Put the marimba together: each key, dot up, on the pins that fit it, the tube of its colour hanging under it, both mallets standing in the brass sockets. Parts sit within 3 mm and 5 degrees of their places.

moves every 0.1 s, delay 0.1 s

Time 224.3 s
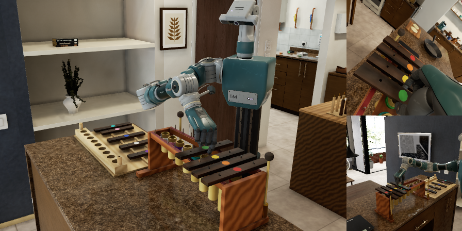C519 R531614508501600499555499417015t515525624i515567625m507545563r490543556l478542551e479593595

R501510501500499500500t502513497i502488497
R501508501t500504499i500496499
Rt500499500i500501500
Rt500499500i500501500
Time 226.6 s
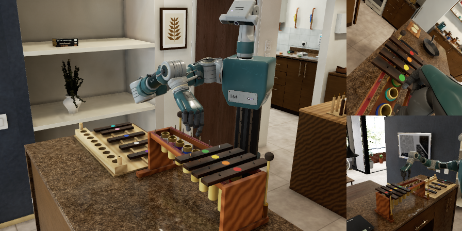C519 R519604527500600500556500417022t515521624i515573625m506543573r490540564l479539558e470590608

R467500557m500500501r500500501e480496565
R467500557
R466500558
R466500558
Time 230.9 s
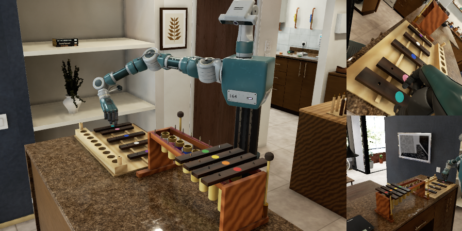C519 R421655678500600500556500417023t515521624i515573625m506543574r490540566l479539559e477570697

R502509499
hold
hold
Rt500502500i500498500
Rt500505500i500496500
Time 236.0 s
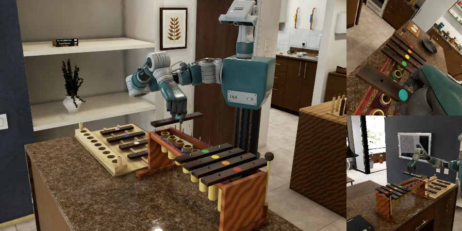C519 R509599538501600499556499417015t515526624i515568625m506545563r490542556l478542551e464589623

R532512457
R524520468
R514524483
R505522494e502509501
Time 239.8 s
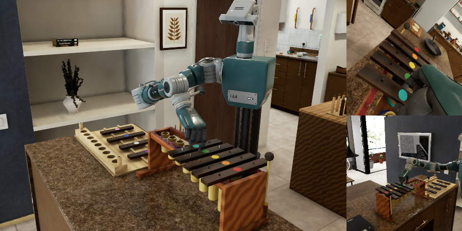C519 R523617518501600497556497417020t515523624i515571625m506545564r490542557l478541551e472596607

R502488500501500500500
R501476502i500501500
R496468511501500501500t500499500m500500503r500500503l500500502
R488470524502500501500t500498500i500502500m500500506r500500504l501498503
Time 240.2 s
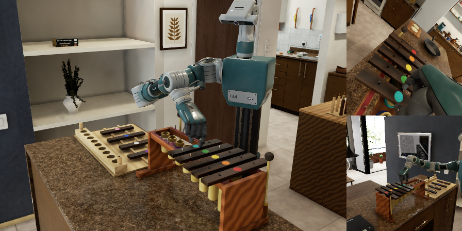C519 R523611519501600498556498417020t515523624i515572625m506544565r490541557l478541552e472594606

R478479540m500500506r500499503l501499505
R471492551i500501500m500500505r500498504
R468499556m500500502l500500503
R468500556m500500502r500499503e483497565
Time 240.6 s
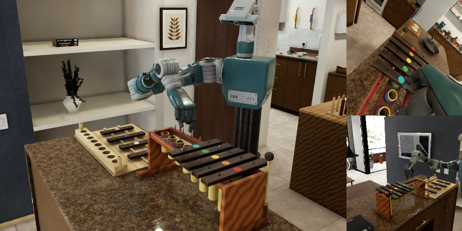C519 R513604536500600499556500417023t515521624i515574625m506544572r490540562l479539557e466591618

R469500555m500500502r500500502l500500502e488493566
R469500555e493489569
R469500556r500501501
R468500556m500500501r500501501
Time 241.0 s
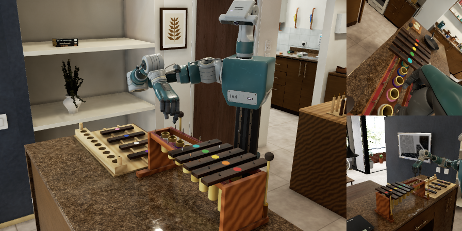C519 R499604558500600499556500417023t515521624i515574625m506544574r490539565l479539559e461588645

R468501556r500501501
R468502555
R468507554
R468512553
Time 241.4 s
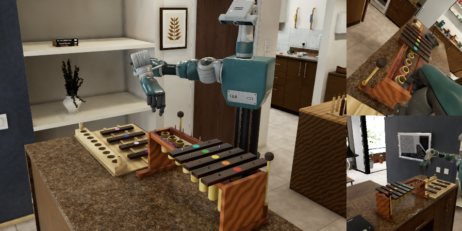C519 R487605578500600500556500417023t515521624i515574625m506544574r490540566l479539559e465578675

R469519552e533461550
R469523550
R469528548
R470531548
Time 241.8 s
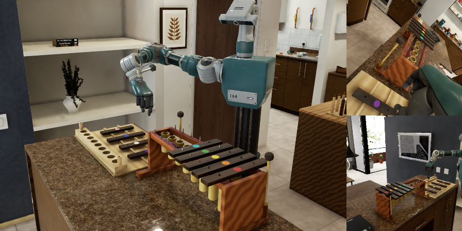C519 R472613602500600500556499417023t515521624i515574625m506544574r490540566l479539559e478562697

R470531547
R470530547
R470531547
R471531547
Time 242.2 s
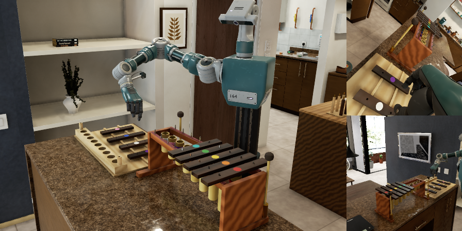C519 R459626622501600499556499417023t515521624i515574625m506544574r490540566l479539559e486556704

R472532546
R474532542
R480535532
R487536520
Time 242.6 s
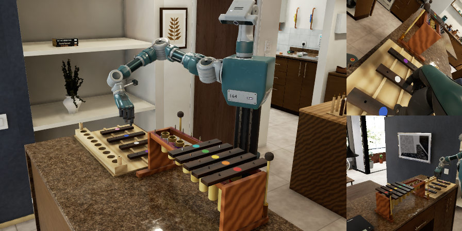C519 R447639640501600499556499417023t515521624i515574625m506544574r490540566l479539559e487558706

R495532509
R499524502
R501513500
hold
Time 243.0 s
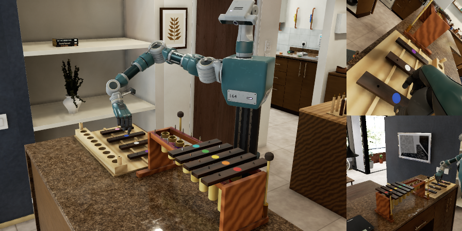C519 R444652644501600500556499417023t515521624i515574625m506544574r490540566l479539559e484561704

hold
hold
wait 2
R501499498
hold
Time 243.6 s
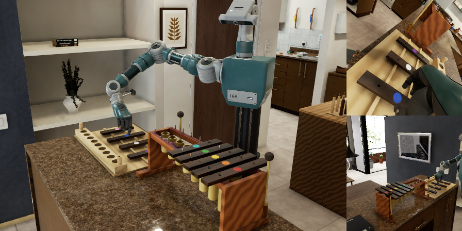C519 R444652644500600500556500417023t515521624i515574625m506544574r490540566l479539559e484562703

hold
hold
R501508500
R501515501
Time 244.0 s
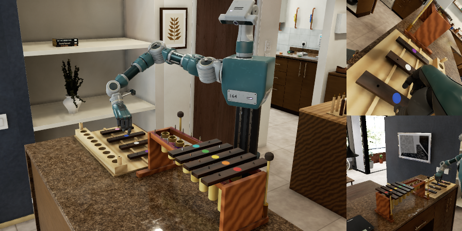C519 R444652643500600500556500417023t515521624i515574625m506544574r490540566l479539559e484562703

R501518500
R501515500
R501509500
R502503500
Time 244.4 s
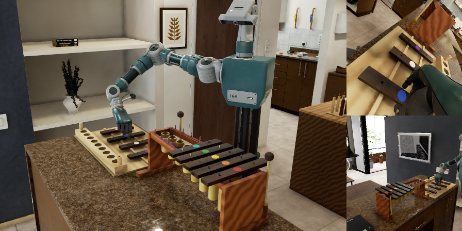C519 R444659644501600500556500417023t515521624i515574625m506544574r490540566l479539559e482564701

hold
Rt500502500i500497500
Rt500504500i500495500
Ri500495500
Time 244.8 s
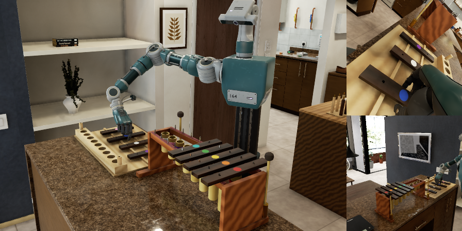C519 R444659644500600500556500417022t515521624i515573625m506544574r490540566l479539559e481564701

Rt500503501i500495500
Rt500503501i500494500
Rt500502500i500496499
Rt500509497i501490497m500500498r500500498l500500499
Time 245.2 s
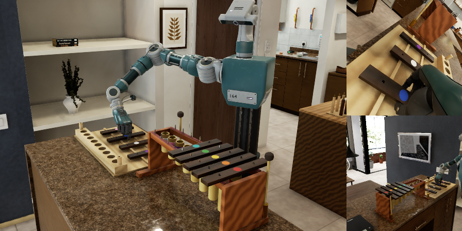C519 R444659644500600500556500417017t515524625i515569626m506544574r490540566l479539559e481564701

Rt501515495i502485495m500500497r500500497l501500497
R501497500t501517495i502484495m500500497
R501488499t501518496i502484496m500500497r500500497
R502478499m500500497r500500497l500500498
